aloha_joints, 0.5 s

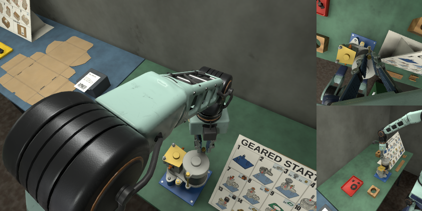R joints 19 21 19 109 -8 52 -32, 476 -30 1070, 0 0 -100, 58 -81 0, 16. Torso joints 441. Base. Camera 163 -159 1719, 45 42 -79, 58 -81 -10
[0.336, 0.361, 0.324, 1.904, -0.145, 0.903, -0.565, 0.12, 0.441, 0.000, 0.000, 0.000]

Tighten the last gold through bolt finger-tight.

[0.527, 0.398, 0.555, 1.899, -0.251, 0.922, -1.669, 0.12, 0.441, 0.000, 0.000, 0.000]
